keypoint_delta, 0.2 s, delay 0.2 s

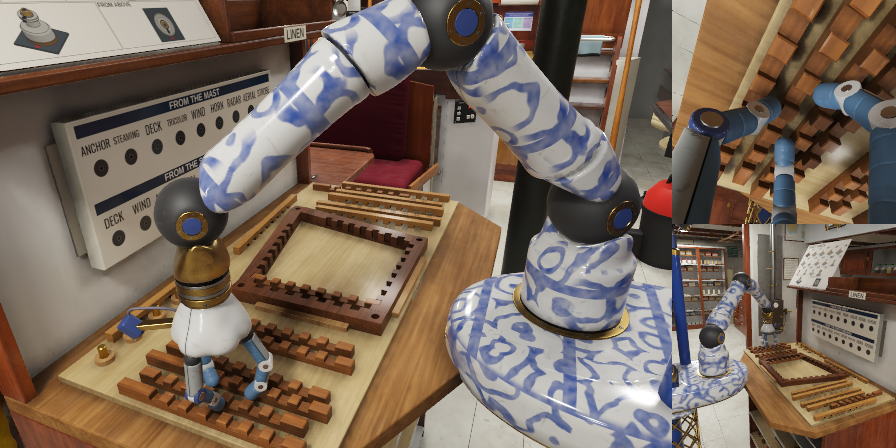R -154 447 446, 0 100 0, 40 0 92, 37, tips 0 -12 147, 30 17 147, -29 17 147. Base. Camera 487, -1 43 90, 100 2 0

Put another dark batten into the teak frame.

R498500496499500499499500499t500499500i500500500m500500500 B500500500
